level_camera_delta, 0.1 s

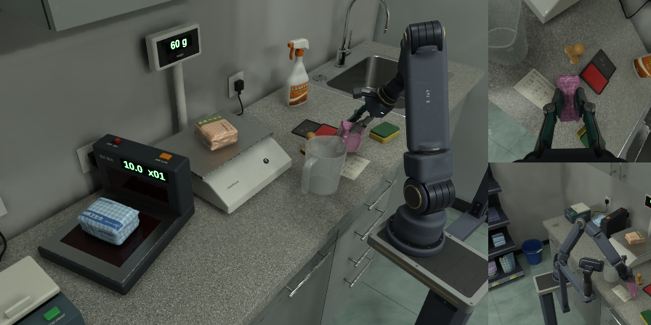R 344 672 1107, -47 84 27, -12 -37 92, 23. Camera 1716, 0 59 80, 100 0 0

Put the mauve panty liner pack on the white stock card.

R502516481501499500498
